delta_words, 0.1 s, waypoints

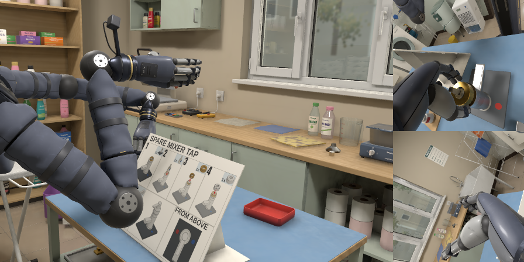R -52 23 991, 38 -10 92, 92 16 -36, 96, tips 15 -12 123, 21 106 124, 4 106 125, -13 107 122, -28 104 102. L -191 381 1300, 1 100 -1, 8 1 100, 56, tips 15 -12 124, 24 -82 126, 7 -82 126, -10 -40 66, -21 -39 59. Base. Camera 527, 1 21 98, 100 -3 0

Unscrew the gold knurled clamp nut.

R right 1 near 1 L right 1 ccw 1 close 2t500496500i500504500m500503500r500500499l500500500 B500500500
